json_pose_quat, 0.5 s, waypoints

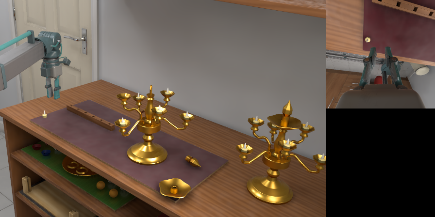R 874 438 124, 0 -1 -100, 26 -97 1, 22. Base. Camera 54 -784 721, 72 56 -41, 64 -77 7
{"arm": {"position": [0.874, 0.438, 0.124], "rotation": [0.005, 0.991, 0.131, 0.000], "gripper": 0.022}, "base": [0.000, 0.000, 0.000]}

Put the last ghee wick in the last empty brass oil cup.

{"arm": {"position": [0.855, 0.486, 0.074], "rotation": [-0.001, 0.991, 0.131, 0.000]}}
